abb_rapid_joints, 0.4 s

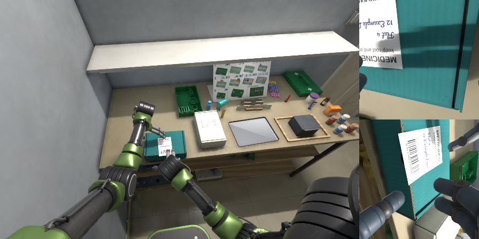R joints -38 -6 109 -8 -93 41, 481 -19 922, 79 -5 -61, 61 -4 79, 31, tips 0 -25 146, 12 24 147, -12 24 147. L joints -15 31 60 -22 -93 -85, 634 73 890, -5 -31 -95, 14 94 -31, 125, tips 0 75 145, 12 -69 149, -12 -66 149. Torso joints 715. Base. Head -8 52. Camera 108 -10 1714, 61 -9 -79, -14 -99 0
T_ROB_R: MoveAbsJ [-38.4,-6.5,108.6,-8.2,-92.6,41.3], vmax, fine, tool0;
T_ROB_R: g_MoveTo 31.4;
T_ROB_R: Set_thumb [0.0,-24.6,145.7];
T_ROB_R: Set_index [11.5,23.9,146.9];
T_ROB_R: Set_middle [-11.5,23.8,147.0];
T_ROB_L: MoveAbsJ [-14.7,31.4,59.6,-21.8,-93.0,-84.7], vmax, fine, tool0;
T_ROB_L: g_MoveTo 125.5;
T_ROB_L: Set_thumb [0.0,75.2,145.3];
T_ROB_L: Set_index [11.5,-68.5,148.6];
T_ROB_L: Set_middle [-11.5,-66.2,149.5];
Set_torso [715.4];
Set_base [0.0,0.0,0.0];
Set_head [-8.0,52.2];

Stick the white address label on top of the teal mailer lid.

T_ROB_R: MoveAbsJ [-35.4,-14.0,117.0,-8.9,-91.8,38.1], vmax, fine, tool0;
T_ROB_R: g_MoveTo 45.7;
T_ROB_R: Set_thumb [0.0,-33.6,145.7];
T_ROB_R: Set_index [11.5,31.6,146.9];
T_ROB_R: Set_middle [-11.5,31.6,147.0];
T_ROB_L: MoveAbsJ [-15.5,25.6,64.3,-21.8,-92.4,-83.6], vmax, fine, tool0;
T_ROB_L: g_MoveTo 126.1;
T_ROB_L: Set_thumb [0.0,75.5,145.1];
T_ROB_L: Set_index [11.5,-73.6,146.7];
T_ROB_L: Set_middle [-11.5,-74.2,146.5];
Set_base [-0.1,0.0,0.0];
